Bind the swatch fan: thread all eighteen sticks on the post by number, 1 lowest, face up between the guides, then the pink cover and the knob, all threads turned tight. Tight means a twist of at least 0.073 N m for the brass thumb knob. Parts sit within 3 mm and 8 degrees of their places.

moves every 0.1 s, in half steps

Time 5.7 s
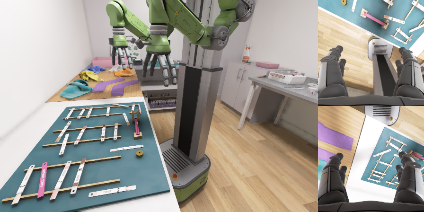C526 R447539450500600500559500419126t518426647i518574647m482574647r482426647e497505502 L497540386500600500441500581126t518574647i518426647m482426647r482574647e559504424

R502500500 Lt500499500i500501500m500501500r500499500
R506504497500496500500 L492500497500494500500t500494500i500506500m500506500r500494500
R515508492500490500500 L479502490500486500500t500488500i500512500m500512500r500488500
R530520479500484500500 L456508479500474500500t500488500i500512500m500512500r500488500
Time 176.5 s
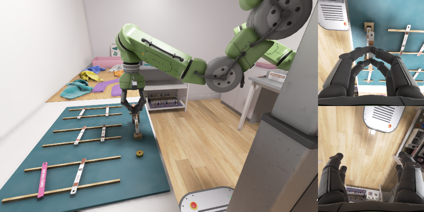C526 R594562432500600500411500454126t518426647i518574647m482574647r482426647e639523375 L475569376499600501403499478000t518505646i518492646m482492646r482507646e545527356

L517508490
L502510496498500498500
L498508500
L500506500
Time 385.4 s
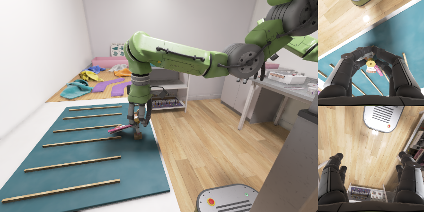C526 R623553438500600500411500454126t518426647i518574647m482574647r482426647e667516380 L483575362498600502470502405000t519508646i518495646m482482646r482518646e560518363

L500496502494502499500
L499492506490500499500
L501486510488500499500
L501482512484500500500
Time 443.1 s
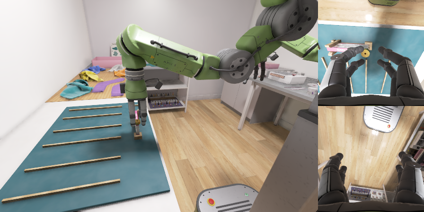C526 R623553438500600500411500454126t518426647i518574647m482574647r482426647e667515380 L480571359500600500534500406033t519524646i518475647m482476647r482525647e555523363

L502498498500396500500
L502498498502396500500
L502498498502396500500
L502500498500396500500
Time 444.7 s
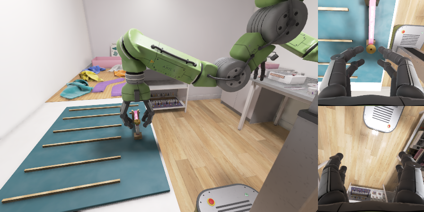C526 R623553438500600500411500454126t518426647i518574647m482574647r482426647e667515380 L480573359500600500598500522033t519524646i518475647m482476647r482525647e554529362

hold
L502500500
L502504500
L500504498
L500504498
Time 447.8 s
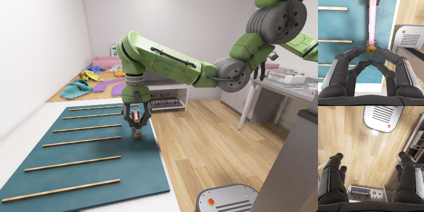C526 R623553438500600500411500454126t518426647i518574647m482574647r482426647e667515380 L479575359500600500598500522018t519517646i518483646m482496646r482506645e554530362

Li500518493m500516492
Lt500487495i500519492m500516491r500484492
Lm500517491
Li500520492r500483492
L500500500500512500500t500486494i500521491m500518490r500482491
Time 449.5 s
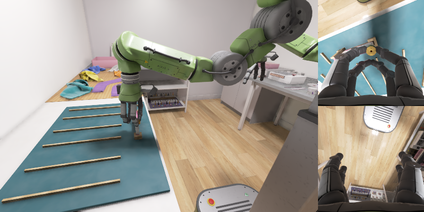C526 R623553438500600500411500454126t518426647i518574647m482574647r482426647e667515380 L475575364500600500475500403016t519516646i518484646m482496646r482506645e551524363

L505498509500574500500
L507498507500556500500
L508498505500548500500t499483492i501525488m500523486r500478487
L506498505500542500500t499489496i501516494m500515493r500486493
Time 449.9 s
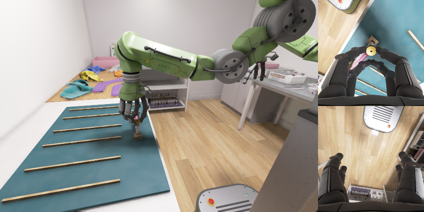C526 R623553438500600500411500454126t518426647i518574647m482574647r482426647e667515380 L476575366500600500433500426016t519516646i518484646m482496646r482506645e552523364

L504498502500532500500t499491497i501513495m500511494r500489495
L504498500500520500500t500491497i501513495
L504500500500510500500i501514495m500512494
Li501514495e506486499
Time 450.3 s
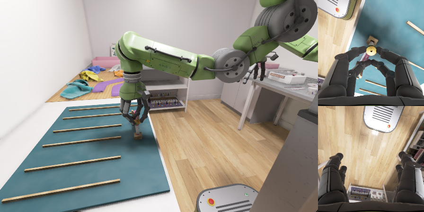C526 R623553438500600500411500454126t518426647i518574647m482574647r482426647e667515380 L476575366500600500421500439018t518517647i518483646m482495646r482506646e552522364

Re500502500 Le504484500
L502498498502500500500
hold
hold
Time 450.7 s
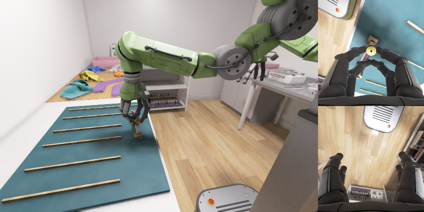C526 R623553438500600500411500454126t518426647i518574647m482574647r482426647e667516380 L476575366500600500421500439018t518517647i518483647m482495646r482506646e553520364

hold
Lt500495499i501507498m500506498r500494498
Lt500499500i500501500m500501500r500499500
Lt500501500i500499500m500499500r500501500
L502500500t500502500i500499500m500499500r500502500
Lt500502499i500498499m500498499r500502499
Lt500503499i500497499m500497499r500503499
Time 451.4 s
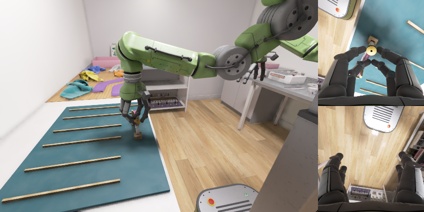C526 R623553438500600500411500454126t518426647i518574647m482574647r482426647e667516380 L476575366500600500421500439023t518520647i518481647m482493646r482509646e553520364

Lt500508500i500492500m500487500r500513500
Lt500507500i500494500m500484501r500514501
Lt500503500i500497500r500512501
Lt500498500
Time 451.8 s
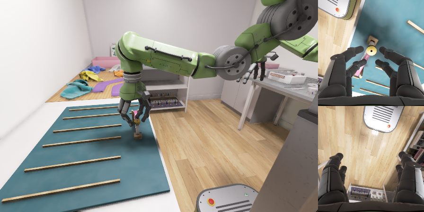C526 R623553438500600500411500454126t518426647i518574647m482574647r482426647e667516380 L476575366500600500421501439035t518527647i518475646m482479647r482521646e553520364

Li500501500
hold
Lr500501500
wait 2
L500498498500494500500
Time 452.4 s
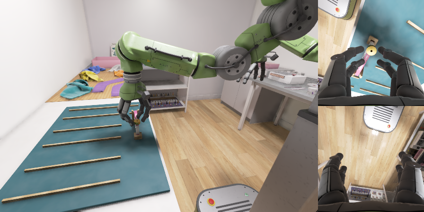C526 R623553438500600500411500454126t518426647i518574647m482574647r482426647e667516380 L476575366500600500421500439032t518524647i518476646m482477647r482524646e553520364

L498498500500488500500
L498498500500486500500
L498498500500488500500
hold
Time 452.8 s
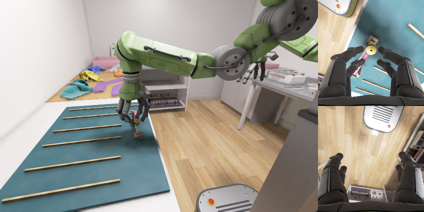C526 R623553438500600500411500454126t518426647i518574647m482574647r482426647e667516380 L475575366500600500427501432032t518524647i518476646m482477647r482524646e552520364

L502498498500498502500
L502498498
hold
Lt500497500i500502500m500503500r500498500
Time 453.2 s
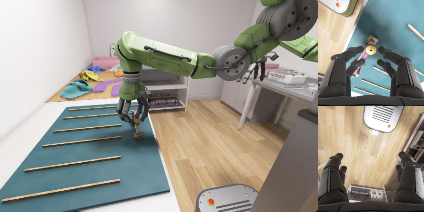C526 R623553438500600500411500454126t518426647i518574647m482574647r482426647e667516380 L475575366500600500427500431032t518524647i518476646m482477647r482524646e552521364

Lt500495500i500505500m500506500r500495500
Lt500495500
Lt500495500i500504500m500506500r500495500
L502498500t500495500i500505500m500506500r500495500
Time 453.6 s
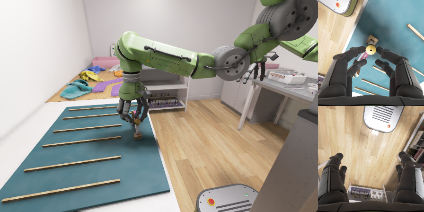C526 R623553438500600500411500454126t518426647i518574647m482574647r482426647e667516380 L475575366500600500427500431022t518518647i518480647m482483647r482519646e552521364

Lt500498500m500506500r500495500
Lt500501500i500499500m500506500r500495500
Li500499499m500506499r500495500
Lm500506499r500495500
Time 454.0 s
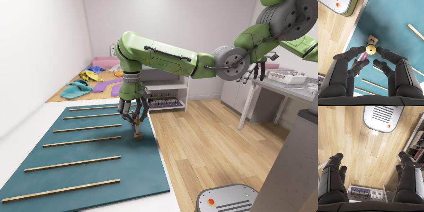C526 R623553438500600500411500454126t518426647i518574647m482574647r482426647e667516380 L475575366500600500427500431023t518519647i518480646m482490647r482513647e552521364

Lm500506500r500495500
Lr500495500
Li500499500m500504500r500495500
Lr500495500
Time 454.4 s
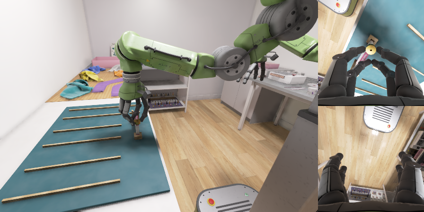C526 R623553438500600500411500454126t518426647i518574647m482574647r482426647e667516380 L475575366500600500427500431023t518519647i518479646m482494647r482508647e552521364

Lt500495498i500505499m500506497r500495497
Lt500487495i500517494m500517491r500484491
Lt500480492i500527489m500527484r500475485
Lt500480491i500528487m500528482r500473484
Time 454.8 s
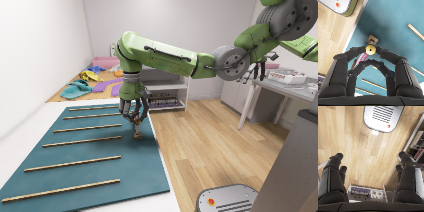C526 R623553438500600500411500454126t518426647i518574647m482574647r482426647e667516380 L475575366500600500427500431017t518515646i518482646m482496646r482506646e552521364

hold
Lm500527483
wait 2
Lt500490496i500514495m500514493r500486493
Lt500501500i500501500m500501500r500499500
Li500499500m500499500r500501500
Lt500501500i500499500m500499500r500501500
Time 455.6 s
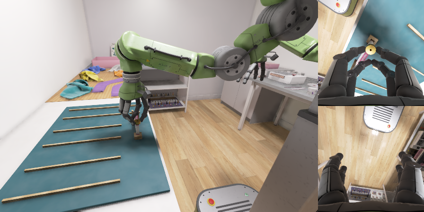C526 R623553438500600500411500454126t518426647i518574647m482574647r482426647e667516380 L475575366500600500427500431021t518517646i518480646m482495646r482508646e552521364

Lt500501499i500498499m500498499r500502499
Lt500502500i500498500
Lt500509500i500491500m500488500r500512500
Li500492501m500483501r500514501
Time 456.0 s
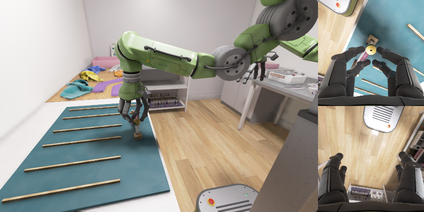C526 R623553438500600500411500454126t518426647i518574647m482574647r482426647e667516380 L475575366500600500427500431030t518522646i518476646m482489646r482514646e552521364

Lt500505501i500495501
Lt500500501i500500501
Lt500498500i500503500
Li500504500
Lr500501500
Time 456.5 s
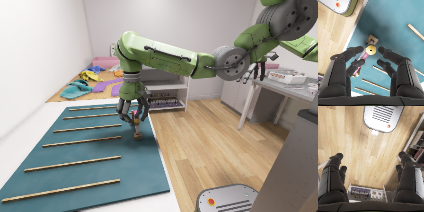C526 R623553438500600500411500454126t518426647i518574647m482574647r482426647e667516380 L475575366500600500427500431032t518524646i518476647m482477647r482523647e552521364

hold
hold
L500498498500490500500
L500498496500480500500
L498498496500472500500
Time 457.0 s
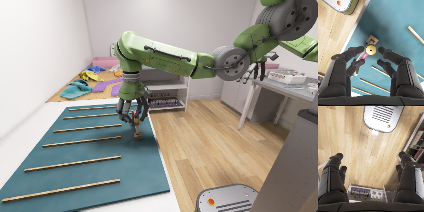C526 R623553438500600500411500454126t518426647i518574647m482574647r482426647e667516380 L475575366500600500433500426031t518524646i518476647m482477647r482524647e552521364

L498500496500468500500
L498500496500472500500
L500498498500478500500
L500498498500488500500
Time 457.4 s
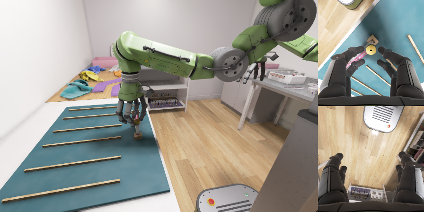C526 R623553438500600500411500454126t518426647i518574647m482574647r482426647e667516380 L475575365500600500449500414031t518524646i518476647m482477647r482524647e551521364

hold
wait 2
Lt500496500i500505500m500505500r500495500
hold
Lt500496500i500505500m500505500r500495500
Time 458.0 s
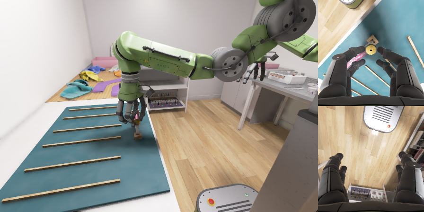C526 R623553438500600500411500454126t518426647i518574647m482574647r482426647e667516380 L474575365500600500450500413025t518521646i518479647m482479647r482521647e551521364

Lt500496500i500505500m500506500r500495500
Lt500496500i500505500m500506500r500495500
Lt500496500i500505500m500506500r500495500
Lt500501500i500500499m500506500r500495500
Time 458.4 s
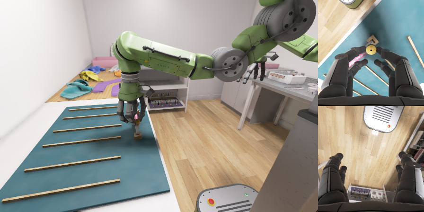C526 R623553438500600500411500454126t518426647i518574647m482574647r482426647e667516380 L474575365500600500450500413020t518518647i518482647m482486647r482516647e551521364

Li500500499m500506500r500495500
Lm500506500r500495500
Lm500506500r500495500
Lm500505500r500495500
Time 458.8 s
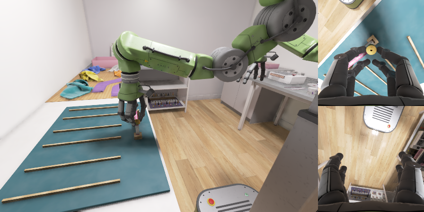C526 R623553438500600500411500454126t518426647i518574647m482574647r482426647e667516380 L474575365500600500450500413022t518519647i518482647m482492647r482510647e551521364

Lr500495500
Lt500497499i500505499m500505498r500495498
Lt500489496i500516494m500516491r500485492
Lt500482492i500526488m500526484r500476485
Lt500480491i500528486m500528482r500473483
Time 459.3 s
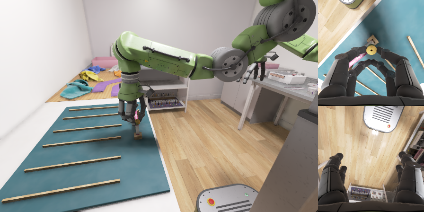C526 R623553438500600500411500454126t518426647i518574647m482574647r482426647e667516380 L474575365500600500450500413017t518517646i518484646m482496646r482506646e551521364

hold
hold
L504498502500518500500
L506498505500534500500
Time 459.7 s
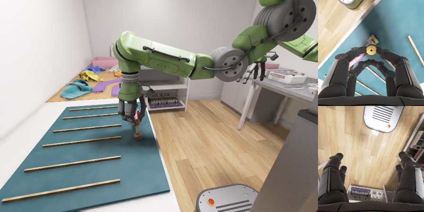C526 R623553438500600500411500454126t518426647i518574647m482574647r482426647e667516380 L475575366500600500446500416016t518517646i518484646m482496646r482506645e551521364

L506498503500534500500
L506498503500526500500
L504498500500514500500
L504500500500506500500
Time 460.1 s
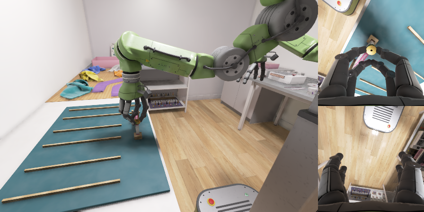C526 R623553438500600500411500454126t518426647i518574647m482574647r482426647e667516380 L475575366500600500431500428016t518517646i518484646m482496646r482506645e552521364

hold
L502498498
hold
hold
L502498500500510500500
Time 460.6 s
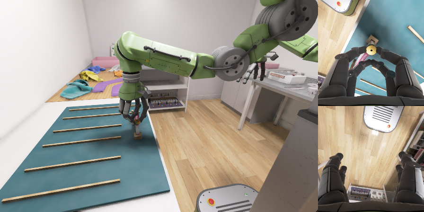C526 R623553438500600500411500454126t518426647i518574647m482574647r482426647e667516380 L475575366500600500430500428016t518517646i518484646m482496646r482506645e552521364

L504498502500518500500
L504498502500516500500
L504498500500512500500
hold
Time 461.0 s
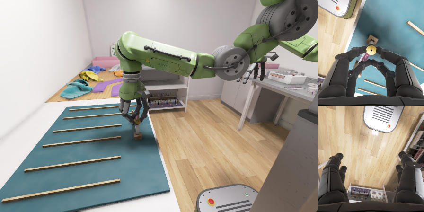C526 R623553438500600500411500454126t518426647i518574647m482574647r482426647e667516380 L476575367500600500422500437016t518517646i518484646m482496646r482506645e552520364

hold
hold
L504498500500510500500
L504498500500518500500
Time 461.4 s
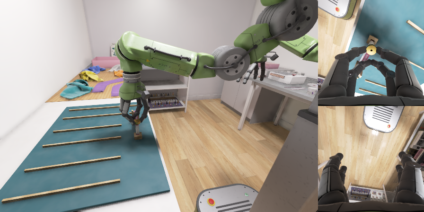C526 R623553438500600500411500454126t518426647i518574647m482574647r482426647e667516380 L476575367500600500420500440016t518517646i518484646m482496646r482506645e552520364

L504498500500516500500
L504498500500512500500
hold
hold
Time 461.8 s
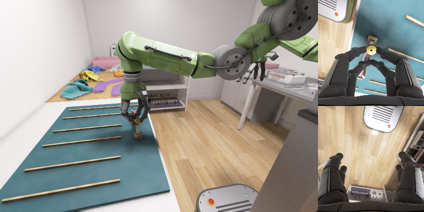C526 R623553438500600500411500454126t518426647i518574647m482574647r482426647e667516380 L476575367500600500415500447016t518517646i518484646m482496646r482506645e552520364

L502498498502502500500
hold
hold
L502498500
hold
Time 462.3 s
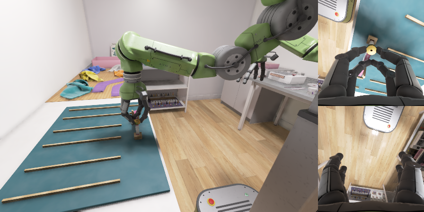C526 R623553438500600500411500454126t518426647i518574647m482574647r482426647e667516380 L476575367500600501415501448016t518517646i518484646m482496646r482506645e552520364

L504498500500508502500
L504498500500516502500
L504498500500516500500
L504498498500512500500
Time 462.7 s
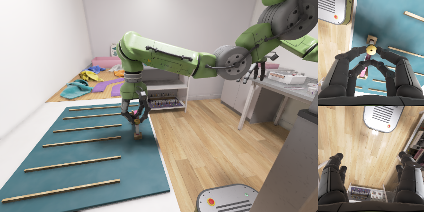C526 R623553438500600500411500454126t518426647i518574647m482574647r482426647e667516380 L477575367500600500411500455016t518517645i518484646m482496646r482506645e553520364

L504498498500508500500
hold
hold
L504498500500510500500
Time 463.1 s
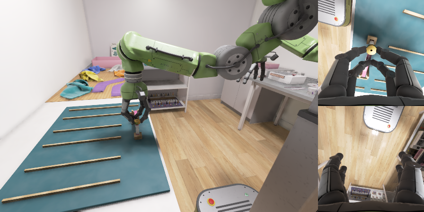C526 R623553438500600500411500454126t518426647i518574647m482574647r482426647e667516380 L477575367500600500409500458016t519517645i518484646m482496646r482506645e553520364

L504498500500518500500
L504498500500516500500
L504498500500510500500
L504498500500506500500
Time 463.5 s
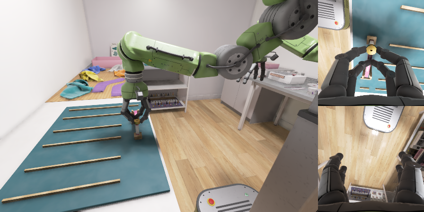C526 R623553438500600500411500454126t518426647i518574647m482574647r482426647e667516380 L477575367500600500405500468016t519517645i518484646m482496646r482506645e554520364

L502498498500504500500
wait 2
L502498500
hold
L502498500500502500500
